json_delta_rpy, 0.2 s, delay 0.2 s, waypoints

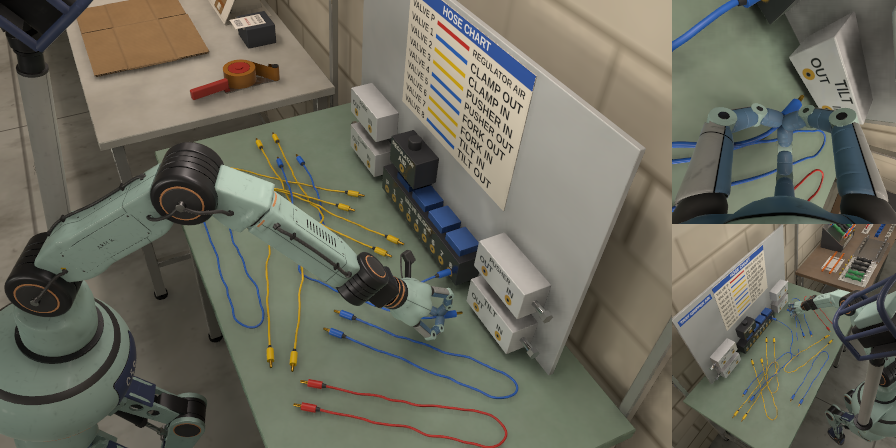R 709 13 57, 68 21 -70, 59 -72 36, 2, tips 0 -10 133, 5 3 129, -9 7 133. Base. Camera 485 -798 1105, 1 72 -70, 100 -2 0

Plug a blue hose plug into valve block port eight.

{"arm": {"position": {"x": 23.9, "y": 7.0, "z": -17.6}, "rotation": {"roll": 0.3, "pitch": -1.0, "yaw": 0.9}, "grip": 0.00, "thumb": {"thumb_x": 0.0, "thumb_y": 6.8, "thumb_z": -4.7}, "index": {"index_x": -4.5, "index_y": -2.6, "index_z": -2.6}, "middle": {"middle_x": 8.0, "middle_y": -5.9, "middle_z": -5.8}}, "base": {"forward": -0.3, "left": -0.4, "turn_left": 0.0}}
